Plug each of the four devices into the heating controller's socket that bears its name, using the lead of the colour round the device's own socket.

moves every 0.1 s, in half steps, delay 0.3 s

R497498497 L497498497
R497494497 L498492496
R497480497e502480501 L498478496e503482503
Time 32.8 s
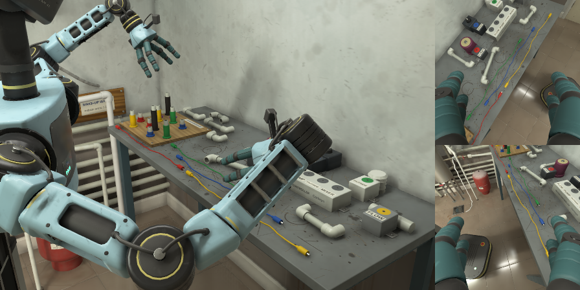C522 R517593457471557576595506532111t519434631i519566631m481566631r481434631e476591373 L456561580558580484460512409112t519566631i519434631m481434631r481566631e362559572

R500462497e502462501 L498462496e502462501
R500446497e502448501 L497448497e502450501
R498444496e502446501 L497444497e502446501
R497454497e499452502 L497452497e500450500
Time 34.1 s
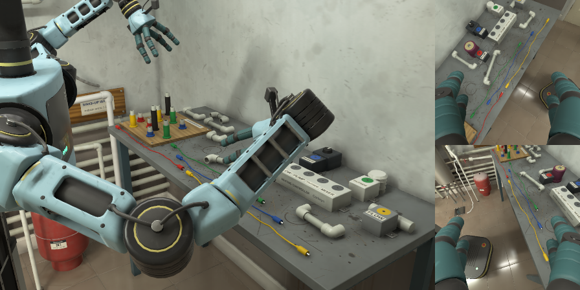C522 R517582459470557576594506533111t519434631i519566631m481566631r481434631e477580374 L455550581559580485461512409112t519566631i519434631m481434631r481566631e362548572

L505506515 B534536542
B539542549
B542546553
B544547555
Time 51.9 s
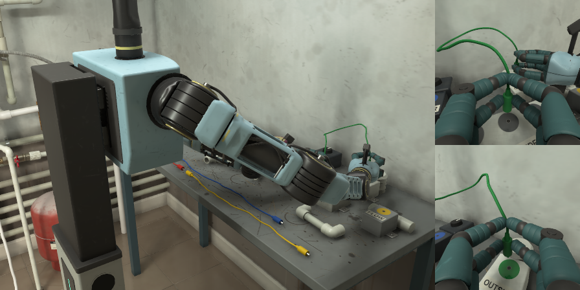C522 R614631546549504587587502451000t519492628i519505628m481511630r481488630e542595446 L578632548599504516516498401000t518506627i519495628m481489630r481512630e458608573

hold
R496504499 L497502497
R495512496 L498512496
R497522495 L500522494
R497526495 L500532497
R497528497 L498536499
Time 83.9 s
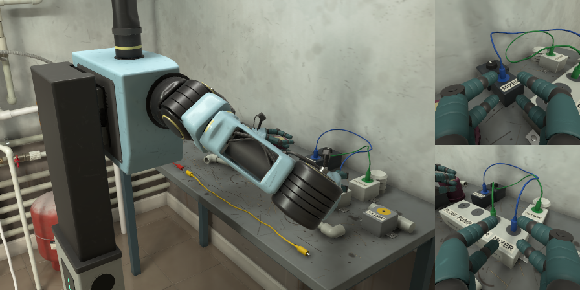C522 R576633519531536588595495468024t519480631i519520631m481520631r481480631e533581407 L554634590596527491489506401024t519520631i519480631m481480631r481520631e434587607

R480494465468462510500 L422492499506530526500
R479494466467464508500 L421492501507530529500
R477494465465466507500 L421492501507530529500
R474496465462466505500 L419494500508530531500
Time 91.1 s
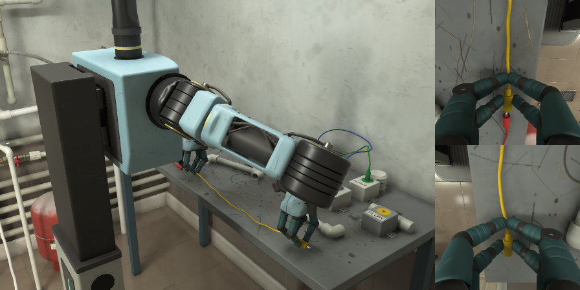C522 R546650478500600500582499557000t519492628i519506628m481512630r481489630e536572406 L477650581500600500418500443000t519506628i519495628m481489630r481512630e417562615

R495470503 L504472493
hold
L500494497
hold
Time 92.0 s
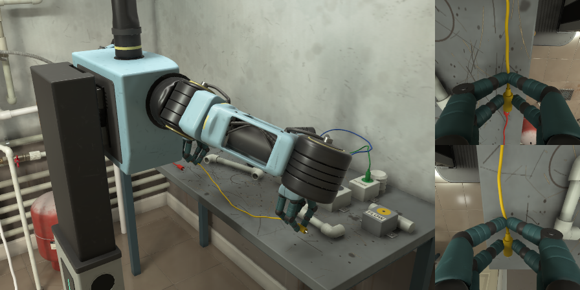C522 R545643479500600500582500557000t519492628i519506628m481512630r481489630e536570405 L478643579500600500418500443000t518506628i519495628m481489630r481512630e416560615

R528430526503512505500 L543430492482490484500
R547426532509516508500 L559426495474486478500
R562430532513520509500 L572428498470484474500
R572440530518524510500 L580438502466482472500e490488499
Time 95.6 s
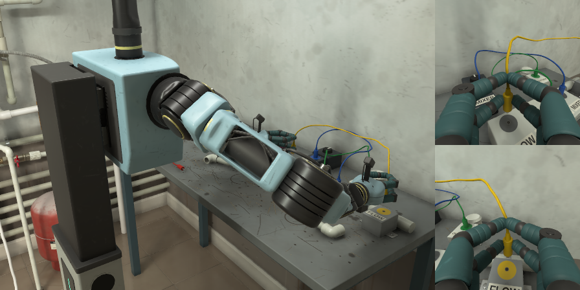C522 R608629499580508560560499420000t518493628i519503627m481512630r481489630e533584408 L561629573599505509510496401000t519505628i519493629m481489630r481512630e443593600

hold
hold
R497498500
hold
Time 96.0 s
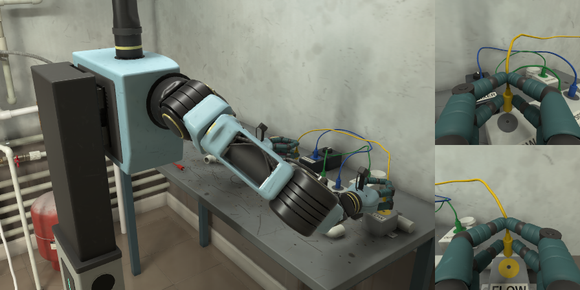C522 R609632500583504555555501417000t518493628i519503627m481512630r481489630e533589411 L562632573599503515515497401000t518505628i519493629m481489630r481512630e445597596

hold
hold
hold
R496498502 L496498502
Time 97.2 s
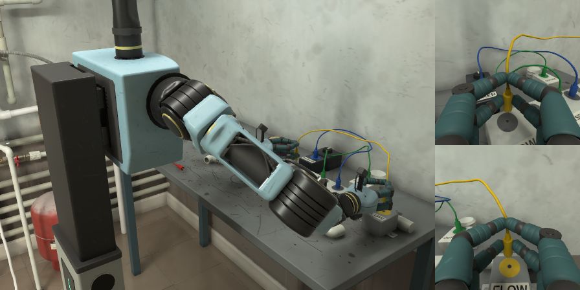C522 R608632500583504555555501417000t518493628i519503627m481512630r481489630e533589411 L562632573599503515515497401000t518505628i519493629m481489630r481512630e445597596

R496528499 L497538500
R497530500 L497538500
R497528500 L497536500m500541467
R500526500 L499536502
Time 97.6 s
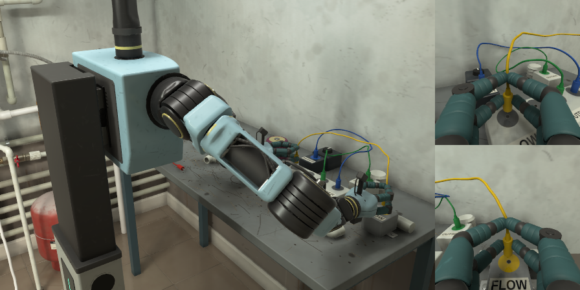C522 R608636499583504555555501417000t518493628i519503627m481512630r481489630e532591413 L562637573599503515515497401000t518505628i519493629m481489630r481513630e446599594

R499526502
R500524503 L500524503
hold
R502524504
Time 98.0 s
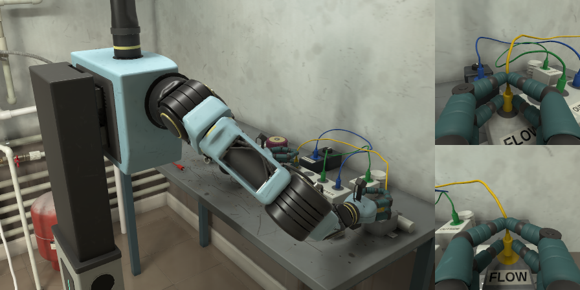C522 R608639499583502555555501417000t518493628i519503627m481512630r481489630e532594415 L562640573599501515515497401000t518505628i519493629m481489630r481513630e448601591

R502524504 L500526503
R500524503
R500520503
hold
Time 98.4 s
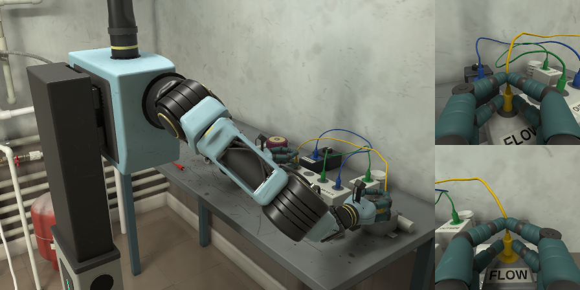C522 R608639499584502555555501416000t518493628i519503627m481512630r481489630e532594416 L562640573599501515515497401000t518505628i519493629m481489630r481513630e448601591

hold
hold
R500512503t500522487i500469476m500460471r500539470 L500512503t500477484i500537469
R499504502t500519489i500473480m500464475r500536475 L500502503t500484490i500528479m500533478r500466478
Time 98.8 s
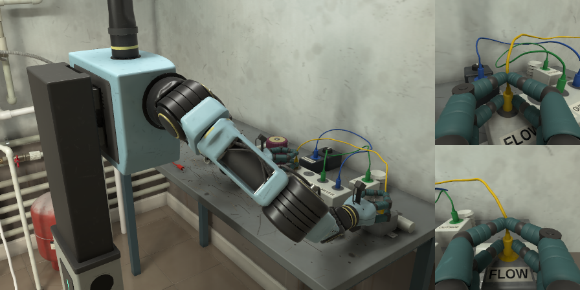C522 R608640499584502555555501416000t518493628i519503627m481512630r481489630e532595416 L562640573599500515515497401000t518505628i519493629m481489630r481513630e448601591

Rt500512493i500481487m500472483r500528483 L500500503t500501499i500507495m500511494r500488494
R499504502t500499500i500500499m500491496r500508496 Lt500513502i500489501m500493500r500505500
Rt500489502i500515503m500506500r500493500 Lt500515504i500487502m500490501r500508501
Rt500487503i500518504m500508501r500491501 Lt500514503i500484503m500490501r500508501
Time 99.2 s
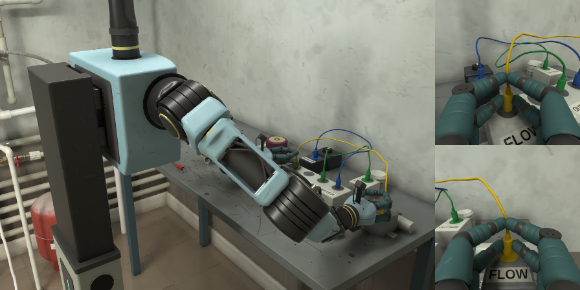C522 R608640499583503555555501416000t518492628i519503627m481513630r481489630e532594415 L562639573599502515515497401000t519507628i519493629m481488630r481514630e447601592

Ri500516504m500508501r500491501 Lt500506502i500492502
Rt500495502i500508502m500505501r500494501 Lt500501500m500498500r500502500
Rt500499500m500502500r500498500 L496496499r500499500
Rm500499500 Li500501500m500501500
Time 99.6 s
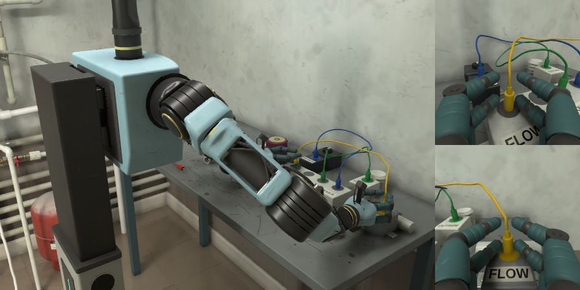C522 R609641500583504555555501417021t518481631i519518631m481519631r481481631e532594415 L562640573599503515515497401026t519521631i519480631m481479631r481521631e447601592

Ri500499500m500499500r500501500 Lt500499500r500499500
R497498500500498500500 L497498500
R483490496497496503500 L483492501500504503500
R467482493493490505500 L466484503500508506500
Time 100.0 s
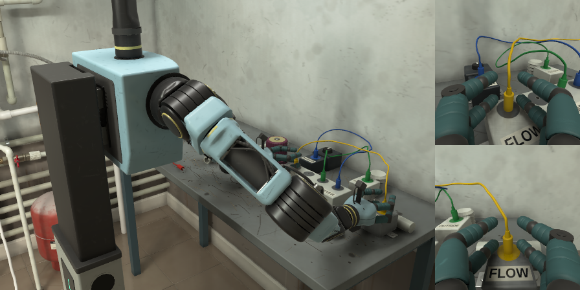C522 R608641499583504555555501417024t518480631i519520631m481520631r481480631e532594415 L562640573599503515515497401024t519520631i519480631m481479631r481520631e447600592

R447478497488484508500 L449478507504514508500
R435476505484476510500 L438474511505520512500
R425478518481470513500 L433474514507524516500
R421480528480464514500i500501500 L432474518507528519500
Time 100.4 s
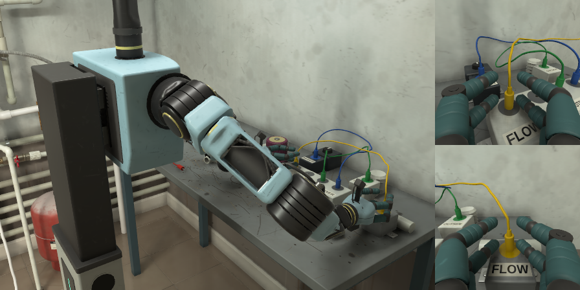C522 R605639499581508559559500419023t518480631i519520631m481520631r481480631e531590411 L558638573599505512512498401024t519520631i519480631m481480631r481520631e443598596

R422482536479460516500 L432476521507530522500
R427484540479458516500 L434476522509530523500
R429488540479456516500 L437476522509528523500
R432490540481456516500 L439478522509528523500
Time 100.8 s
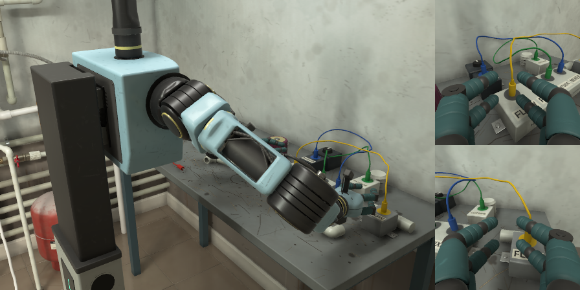C522 R592636503568521570572497431024t518480631i519520631m481520631r481480631e531582405 L548634575599515498498503400024t519520631i519480631m481480631r481520631e432590606

R434490538481454516500 L439480522509528523500
R435490537483454514500 L441482523508526525500
R436490535483454514500 L441482523509526526500
R436492532484454513500 L441482523509526526500
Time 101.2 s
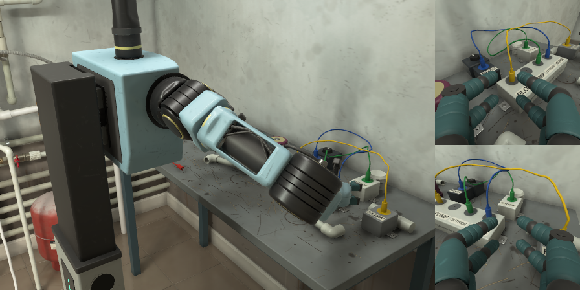C522 R581635509548534581587497450024t518480631i519520631m481520631r481480631e532577403 L538631579594529484482507402024t519520631i519480631m481480631r481520631e423579612

R436492529486454514500 L442480525509526526500
R435492527483454514500e520482517 L441482526509524526500e468436507
R433492527481454513500e520488520 L443482527509524529500e466446503
R429494529478454510500e520494522 L441482529510524532500
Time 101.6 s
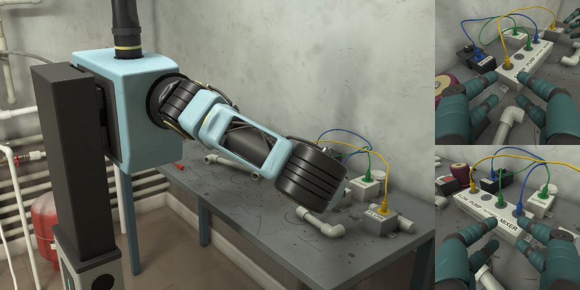C522 R570634515523545586597500474024t518480631i519520631m481520631r481480631e534572404 L528629582586543473467508406024t519520631i519480631m481480631r481520631e416568615

R423494532478456507500e527492533 L439484532513524534500
R418494538475456505500e532494543 L436484532516524537500
R413496544470458501500 L433482532517524538500
R407498547467462498500 L432484531519524540500
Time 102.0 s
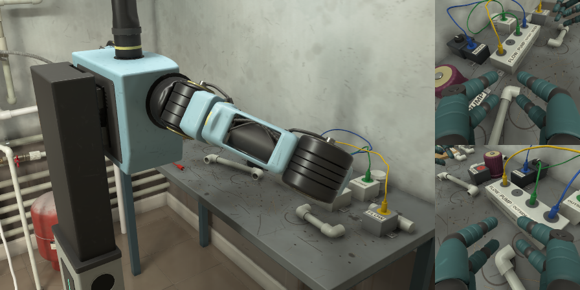C522 R557633520495556583600506502024t518480631i519520631m481520631r481480631e537570408 L517626587572560465452506413024t519520631i519480631m481480631r481520631e410560615

R405498550465466494500 L432484531520522541500
R402498553465468491500 L433486530523522541500
R402500556465472486500 L433486530526520540500
R400502559463474485500 L433486530526520540500
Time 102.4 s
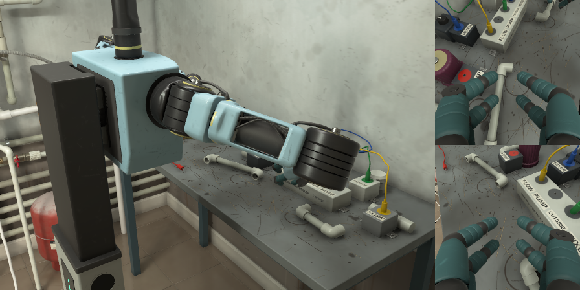C522 R543633527481568571598507520024t518480631i519520631m481520631r481480631e544569417 L508624591555575463441504419024t519520631i519480631m481480631r481520631e405556614

R400504562462476480500 L430488533527520539500
R399506564461478478500 L429490534527518539500
R399508564463480476500e512484665 L426494534529518537500
R399508561463480476500e496480672 L425496533528518535500
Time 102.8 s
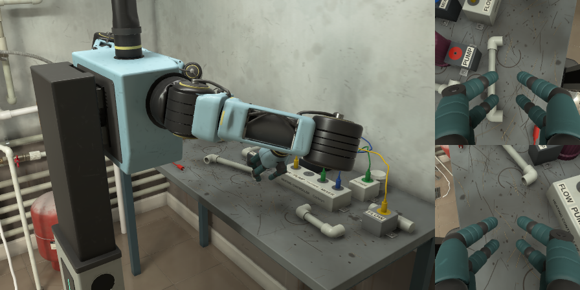C522 R527634536477582552594505534024t518480631i519520631m481520631r481480631e550568434 L496623596534589470432501427024t519520631i519480631m481480631r481520631e404553614

R400512559462482473500 L423498532528518532500
R401516558462482473500 L420502532528516529500
R402522556462482473500 L418508532527516523500
R408526553465482476500 L420514529526516519500
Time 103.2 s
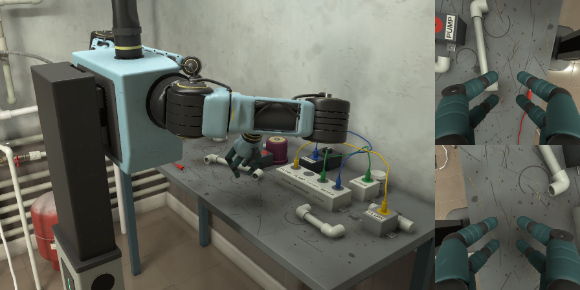C522 R510636547486595527589501545024t518480631i519520631m481520631r481480631e551566462 L482622603511598483424498435024t519520631i519480631m481480631r481520631e401552613

R421530543467484480500 L430522524522514514500
R439534535473486485500 L443526517519512511500
R461532522479488490500 L460526510515508507500
R477528512487492494500 L476524503510506503500
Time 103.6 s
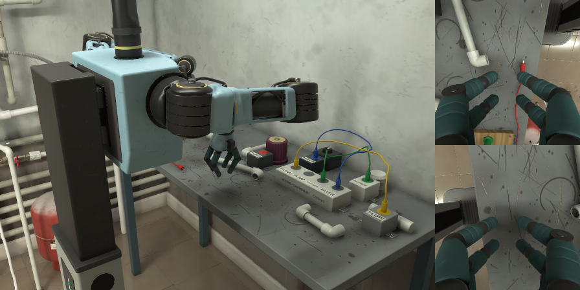C522 R496641556497600506585499553024t518480631i519520631m481520631r481480631e540566488 L470625608501600496419499441024t519520631i519480631m481480631r481520631e395555611

R489516504493494496500
L496508499
R497502497
hold
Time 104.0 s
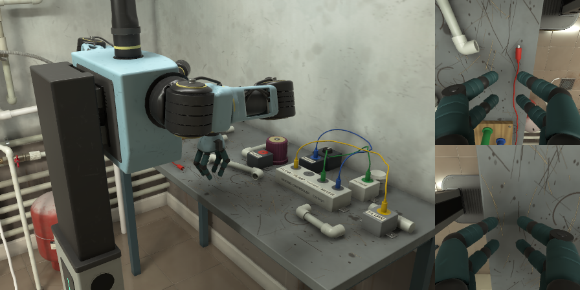C522 R492645558500600498582501557024t518480631i519520631m481520631r481480631e531568497 L466629609499600501417500444024t519520631i519480631m481480631r481520631e392557610

hold
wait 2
R500500497
R501502496 L500498494
R502502494 L501498493
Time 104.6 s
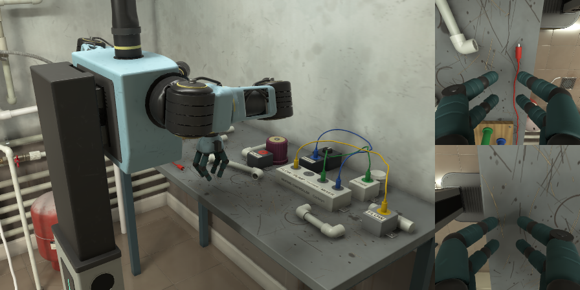C522 R492646558501600498582501558024t518480631i519520631m481520631r481480631e531568497 L466629610499600502417500444024t519520631i519480631m481480631r481520631e392557610

hold
hold
hold
hold
B500502500
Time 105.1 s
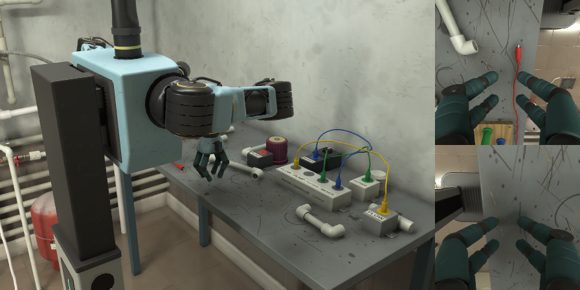C522 R492646558501600498582501558024t518480631i519520631m481520631r481480631e531568497 L466629609499600502417500444024t519520631i519480631m481480631r481520631e392557610

B500508500
B500518500
B500528500
B500537499
B500545499
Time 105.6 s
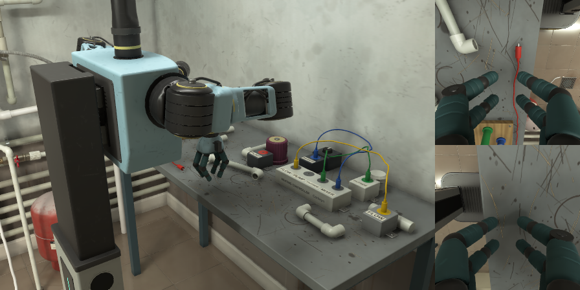C522 R491646560500600498582501558024t518480631i519520631m481520631r481480631e529568500 L464629611499600502417500444024t519520631i519480631m481480631r481520631e390557613

B500551500
B500554500
B501555499
B501553499
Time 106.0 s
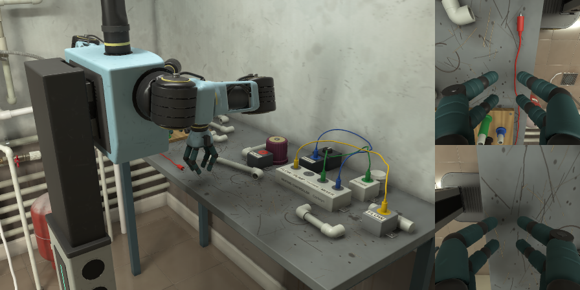C522 R478646578501600498582501558024t518480631i519520631m481520631r481480631e519568515 L452629630499600502417500444024t519520631i519480631m481480631r481520631e380557629

B500550500
B500545500
B500538499
B500529499
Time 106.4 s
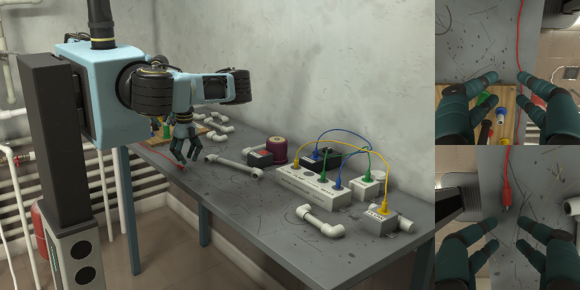C522 R466646598501600497582501557024t518480631i519520631m481520631r481480631e506568534 L440629649499600501417500444024t519520631i519480631m481480631r481520631e367557648

B500520500
R502498494 B500509500
hold
hold
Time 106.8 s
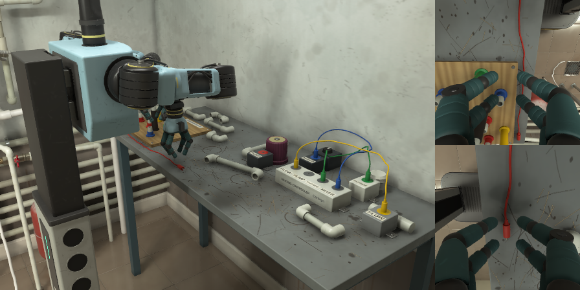C522 R460646607501600497582501557024t518480631i519520631m481520631r481480631e499568545 L434629658499600501417500444024t519520631i519480631m481480631r481520631e360557659

hold
hold
hold
hold
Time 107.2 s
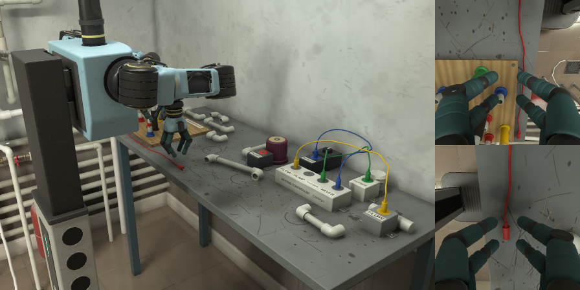C522 R460646606500600498582501557024t518480631i519520631m481520631r481480631e499568546 L434629658499600502417500444024t519520631i519480631m481480631r481520631e360557660

hold
hold
R502504491
R502510488502500501500
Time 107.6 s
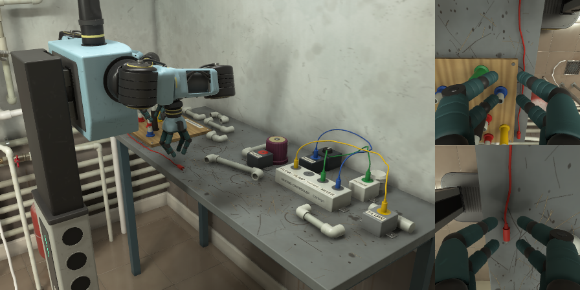C522 R460646607501600498582501557024t518480631i519520631m481520631r481480631e499568546 L434629658499600502417500444024t519520631i519480631m481480631r481520631e360557660

R502522486504498501500
R503530487
R502538488504498501500
R502542491
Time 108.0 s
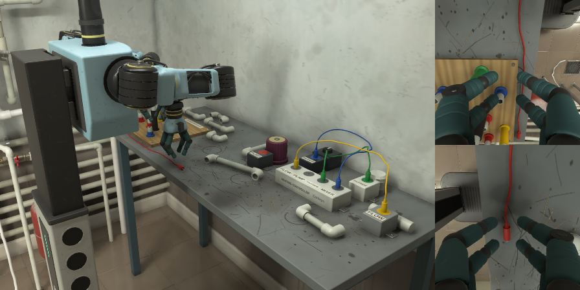C522 R460648605500600499582501558024t518480631i519520631m481520631r481480631e499569545 L434629658499600502417500444024t519520631i519480631m481480631r481520631e360557660

R500540494
R500534497
R500524497
R500516497
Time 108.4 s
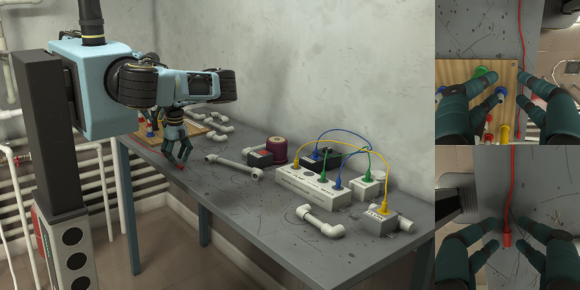C522 R460655604500600500581500558024t518480631i519520631m481520631r481480631e499572544 L434629658499600502417500444024t519520631i519480631m481480631r481520631e360557660

hold
hold
hold
Rt500504500i500495500m500495500r500505500
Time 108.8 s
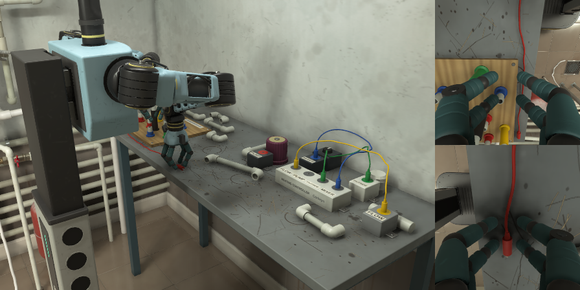C522 R460658604500600500581500558024t518480631i519520631m481520631r481480631e499574544 L434629658499600502417500444024t519520631i519480631m481480631r481520631e360557660

hold
Rt500504500i500495500m500495500r500505500
Rt500505500i500495500m500495500r500505500
Ri500495500m500495500r500505500
Rt500504500
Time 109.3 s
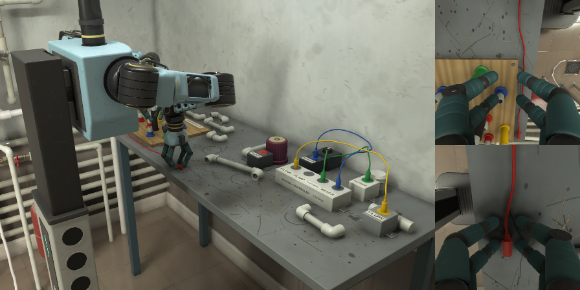C522 R460658604500600500581500558017t518483631i519517631m481516631r481484631e499574544 L434629658499600502417500444024t519520631i519480631m481480631r481520631e360557660

Rt500506497i500489495m500488495r500512495
Rt500514492i500477487m500475486r500525486
Rt500515492i500476486m500472484r500528484
Rt500521488i500470478m500461473r500539473
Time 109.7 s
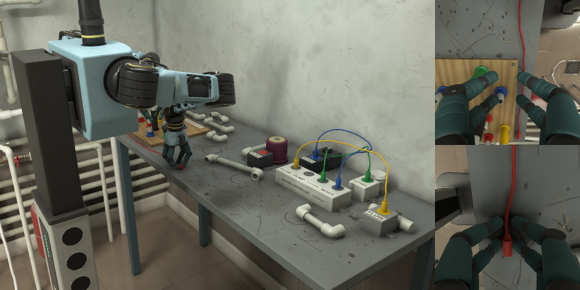C522 R460658604500600500581500558005t518489630i519510631m481513632r481486632e499574544 L434629658499600502417500444024t519520631i519480631m481480631r481520631e360557660

Rt500524485i500466471m500456465r500543465
R500496497i500466472
R500492497m500457465
R500484497
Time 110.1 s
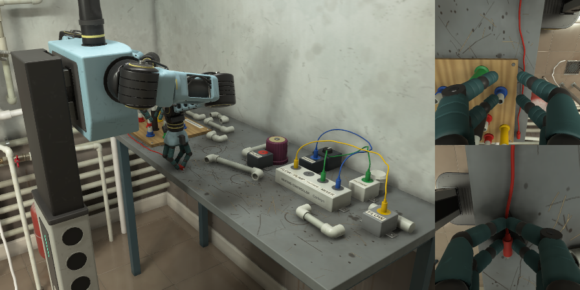C522 R461658604500600500581500558000t518493628i519504627m481512631r481488631e499574544 L434629658499600502417500444024t519520631i519480631m481480631r481520631e360557660

R500478497
R500468497
R500458497
R500450497
